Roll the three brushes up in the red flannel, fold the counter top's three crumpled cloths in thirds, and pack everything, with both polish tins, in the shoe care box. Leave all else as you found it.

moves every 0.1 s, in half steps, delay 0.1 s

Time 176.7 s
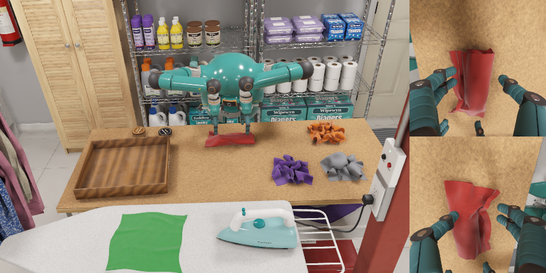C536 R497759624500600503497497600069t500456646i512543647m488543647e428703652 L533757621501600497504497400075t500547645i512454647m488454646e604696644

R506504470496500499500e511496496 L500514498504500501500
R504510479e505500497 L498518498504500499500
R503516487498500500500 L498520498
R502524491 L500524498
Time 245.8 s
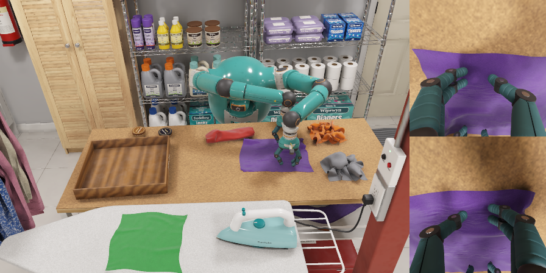C536 R581773609500600500600500491036t500473645i512526646m488526647e510709634 L575773568500600500400500509036t500527645i512474647m488474647e623712625

R500510500 L500510500
R500508500 L500508500
hold
hold
hold
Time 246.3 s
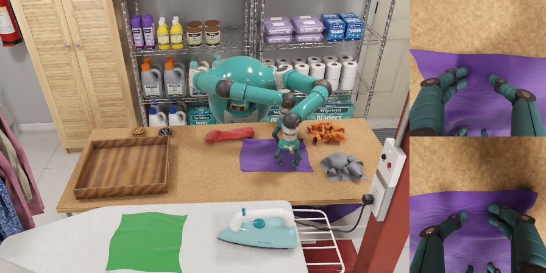C536 R581774609500600499600500491036t500473645i512526646m488526646e510710634 L575774568500600500400500509036t500527645i512474646m488474646e623712625

Rt500505499i500497500m500497500 L500508500t500496499i500503499m500503499
Rt500509498i500494499m500494499 Lt500491498i500507499m500507499
R498506500t500512497i500491498m500491498 Lt500488497i500509498m500510498
Rt500512496i500490497m500489497 Lt500486496i500511497m500511497
Rt500510497i500491498m500489498 Lt500486495i500513496m500514496
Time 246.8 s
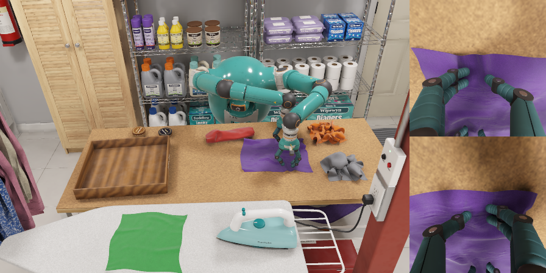C536 R581775609500600499600500491019t500483643i512519645m488521645e510710634 L575774568501600500400501509020t500517643i512481645m488479645e623713625

Rt500508498i500493499m500490498 Lt500490497i500510498m500512497
Ri500495499m500493499
R500502500t500504500i500495500m500494500 Lt500496500i500504500m500506500
Lt500499501
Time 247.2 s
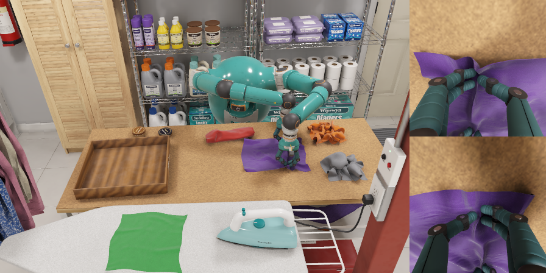C536 R581775609500600500600500491004t500491641i512512643m488511644e510710634 L575775568500600500400500509001t500507640i512490643m488489643e623713625

Rt500500501i500498501m500498501 Lt500501502i500501501m500502501
Lt500502502m500501501
Rt500499502
Rt500500501i500499500m500498500 Lt500499501i500501501m500502501
Rt500505499i500496499m500495499 Lt500496499i500504499m500504499
Rt500507497i500493498m500493498 Lt500494498i500506499m500506499
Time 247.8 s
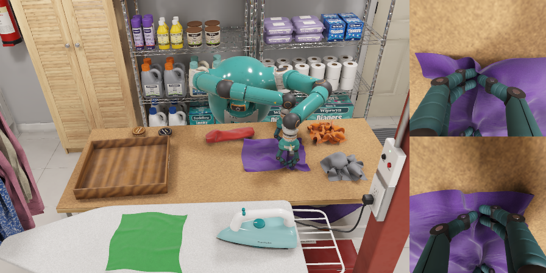C536 R581775609500600499600500491002t500491643i512510644m488510644e510710634 L575775568500600500400500509000t500508642i512491644m488491644e623713625

Rt500511495i500491497m500490497 Lt500490496i500509497m500510497
Rt500512494i500489496m500489496 Lt500489495i500509497m500512496
Rt500514493i500488495m500487495 Lt500487493i500509496m500514495
Rt500514493i500488495m500487495 L500506498t500487493i500508496m500515494
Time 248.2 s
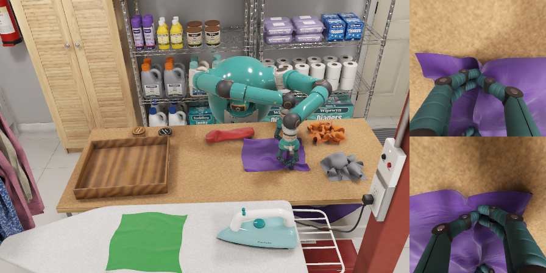C536 R581775609500600500600500491000t500495642i512506644m488508644e510710634 L575774568500600500400500509000t500504641i512498642m488491645e623713625

Lt500487493
Li500507497
Rt500514492i500488495m500486494 Lm500516494
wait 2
R500496498t500515492 L498500498t500487493i500508496
R498488498 L498492498m500516493
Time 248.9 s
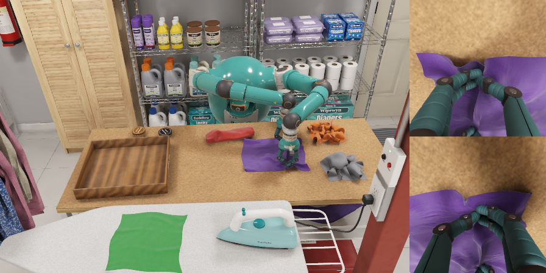C536 R581775609500600499600500491000t500495642i512505644m488507645e510710634 L575774568500600500400500509000t500503641i512499642m488491645e623713625

R498480500 L498482500
R498476500e497480507 L498476500t500487493
R496472501m500486494 L496472501
R494468499i500488494 L492470500
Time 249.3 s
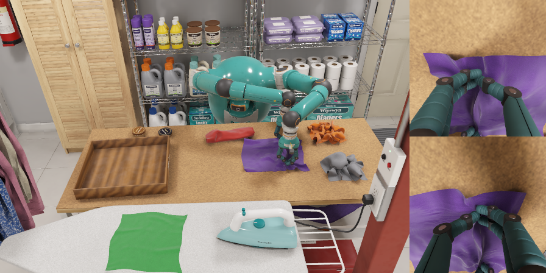C536 R580770609500600500600500491000t500495642i512505644m488507645e510706635 L574770568500600500400500510000t500503641i512499642m488492646e622711625

R490466500 L488466500m500516492
R488466502m500486493 L488466500
R492478502t500516491 L492478502
hold
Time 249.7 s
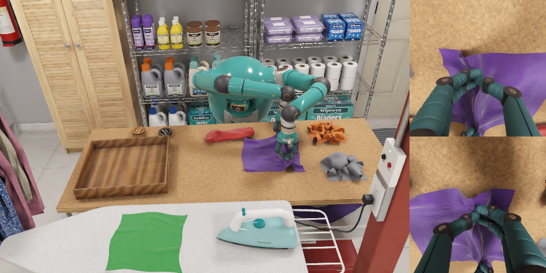C536 R578763610500600500600500491000t500495642i512505644m488506645e508703635 L572763568500600500400500509000t500503641i512499642m488492646e620708625

L500500500
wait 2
Ri500487494
hold
R494492501 L494492499
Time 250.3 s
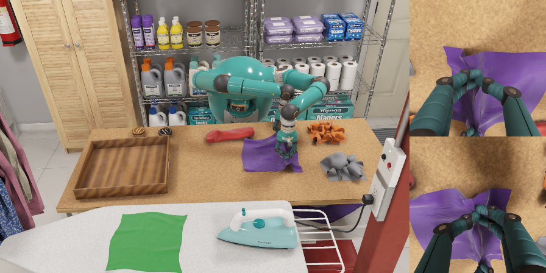C536 R578763610500600500600500491000t500495642i512505644m488506645e508703635 L572763568500600500400500510000t500503641i512499642m488492646e620708625

R486478503 L482476500e484482501
R480468502 L472466502
R476468503 L472466502
R476472503 L472472502
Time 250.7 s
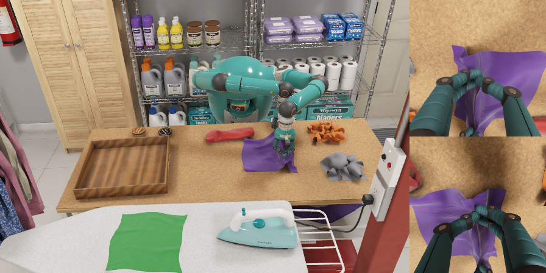C536 R575758610500600500600500491000t500495642i512505644m488506645e504699635 L568758568500600500400500510000t500503641i512499642m488492646e616705625

R476478503 L469476500
R474482503502500498500 L468480503500500498500
R470484504501500494500e456480497 L468484503499500494500
R468488503498500492500 L466488503498500492500
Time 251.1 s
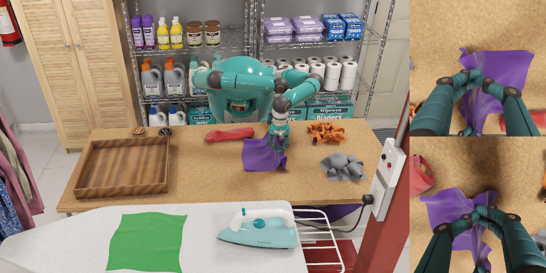C536 R570754611501600500600499491000t500495642i512505644m488506645e496696634 L562753569501600500400501510000t500503641i512499642m488492646e609703624

R466490503498500492500 L466488503500500492500
R466492503500500492500 L464488503500500492500
R466492503500500490500 L464492503498500490500
R464494503500500490500 L464494503498500490500
